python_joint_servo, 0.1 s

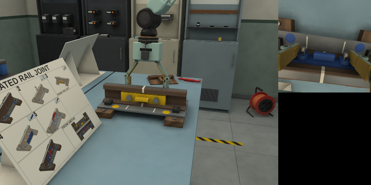R joints 6 52 92 11 38 76, 880 -44 62, 0 12 -99, -100 0 0, 150. Torso joints 157. Camera 631 1007 470, 24 -91 -34, -97 -26 0
arm.servo_j([0.097, 0.907, 1.598, 0.188, 0.659, 1.322])
arm.gripper.move(0.150)
torso.move(0.157)

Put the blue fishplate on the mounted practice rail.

arm.servo_j([0.095, 0.903, 1.600, 0.199, 0.663, 1.314])
arm.gripper.move(0.136)
